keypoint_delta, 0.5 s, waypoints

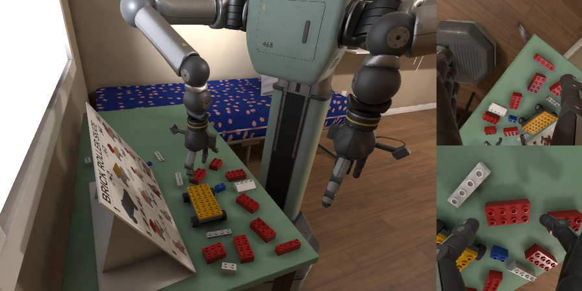R -41 483 684, 2 100 5, 37 -5 93, 77, tips 0 -48 145, 23 101 131, 0 46 146, -23 100 131. L 294 358 467, 0 100 1, -62 0 -78, 126, tips 0 76 145, 23 -74 147, 0 -74 147, -23 -74 147. Base. Camera 530, 3 50 86, 100 -5 0

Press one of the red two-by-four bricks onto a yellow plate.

R500523500502500505499501496t500503500i500502498m500496500r500502498 L500500500 B500500500
